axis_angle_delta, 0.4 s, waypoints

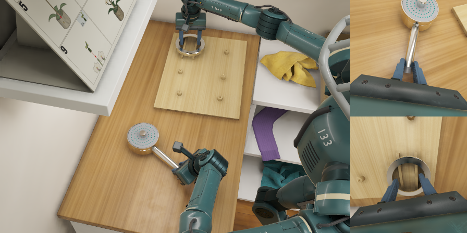R 586 -489 50, -1 0 -100, 96 28 -1, 54. L 459 45 22, 52 -25 -81, -43 -90 0, 22. Base. Camera 283 620 1077, 19 -58 -80, -95 -31 0

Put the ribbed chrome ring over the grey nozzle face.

right position: 0.0 0.0 -0.2
left position: 0.0 0.0 0.0; rotation: 0.67 -0.09 0.74 0.2; gripper: 0.0
base: 0.0 0.0 0.0
